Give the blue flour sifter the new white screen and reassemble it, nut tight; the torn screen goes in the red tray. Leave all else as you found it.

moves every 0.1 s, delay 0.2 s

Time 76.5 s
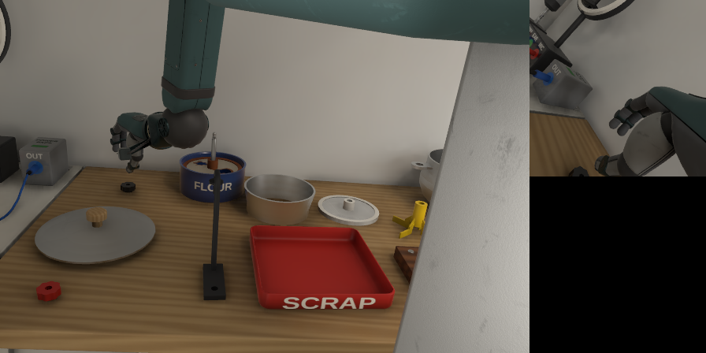C523 R437580456467585540445448566040t515519624i524574625m506575625e488464401

R544453513487508490500m500499500
R554466516483510488500
R559479517481511487500
R561495518481511487500
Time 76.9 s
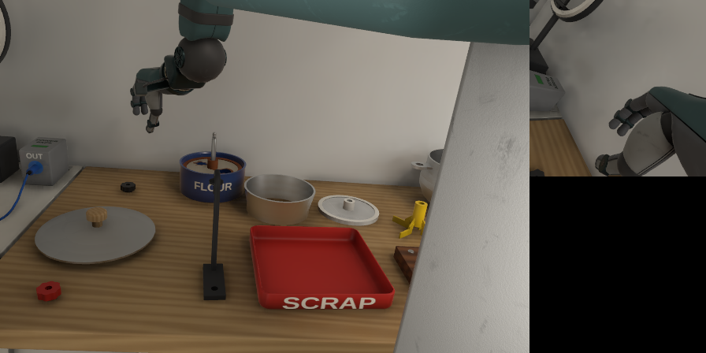C523 R449560458477592531447462575038t516520624i524573625m506574625e494437402

R557508517482510488500
R542517513486508491500
R525520508492505495500
R512515504
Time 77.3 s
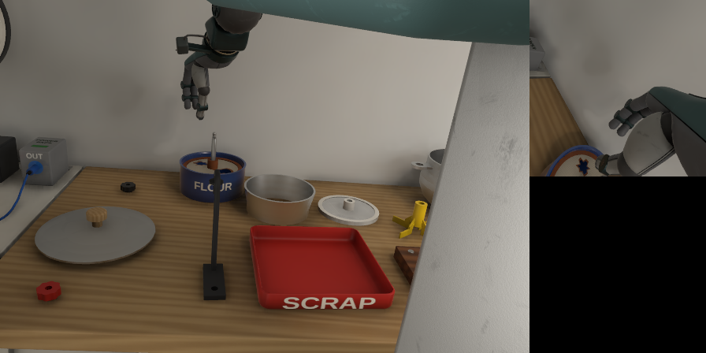C523 R473556462496600508455491589038t516520624i524573625m506574625e507425405

hold
hold
hold
hold
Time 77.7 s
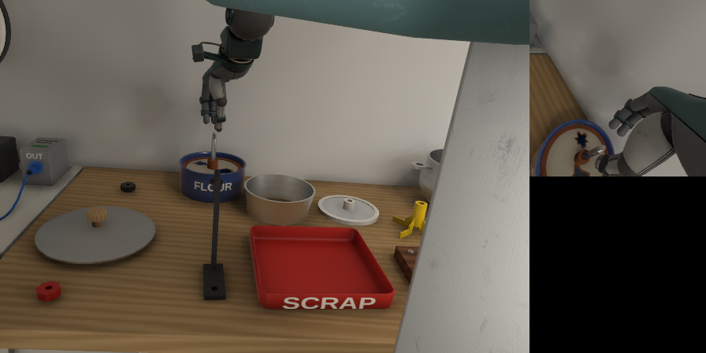C523 R480562464500600500459500591038t516520624i524573625m506574625e509428408

hold
R500511500
R500523500
R499532501
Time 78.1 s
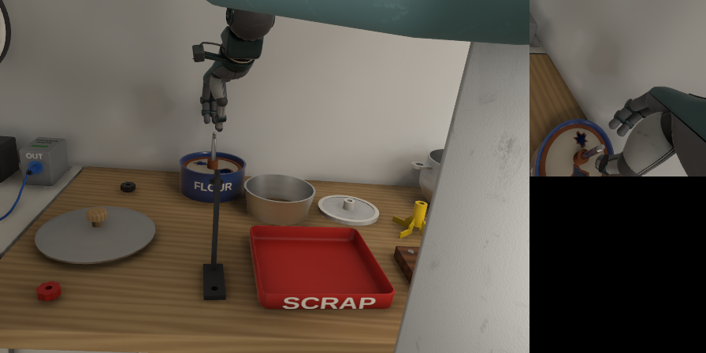C523 R480562464500600501459499591038t516520624i524573625m506574625e510428408

R499534501t500505500i500495500m500495500
R499531500500500500500
R500526499i500495500
R500521500t499504500i500495500m500495500
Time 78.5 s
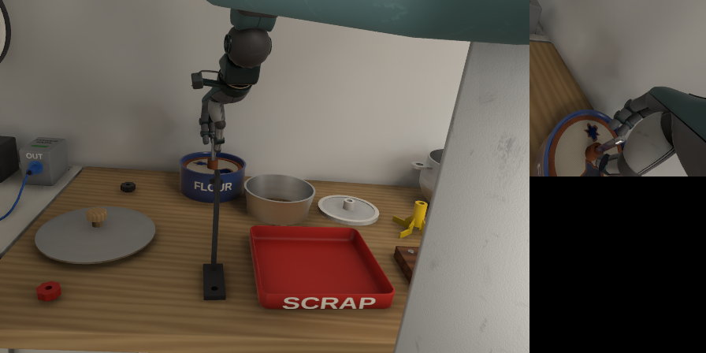C523 R480575464500600500459500591034t516522624i524571625m506571625e508439411

R500516500t499504500i500495500m500495500
R500509500t500504500i500495500
Rt500504500i500495500m500495500
R500500500t500504500i500495500m500495500
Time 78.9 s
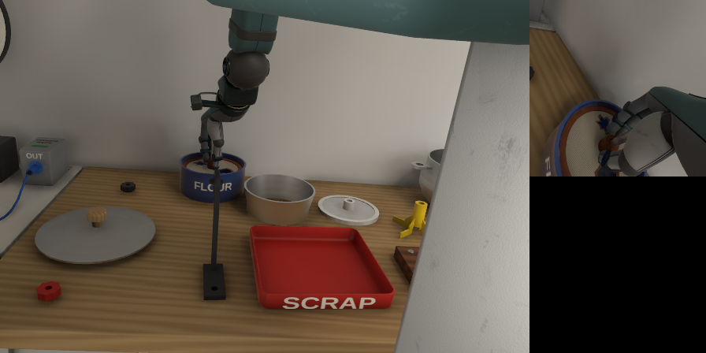C523 R480583464500600500459500591023t515527624i524565625m506565625e507447412

Rt500499500i500495500m500495500
Rt500499500m500495500
Rt500502500i500499500m501500500
Rt501509498i500498499m500499499
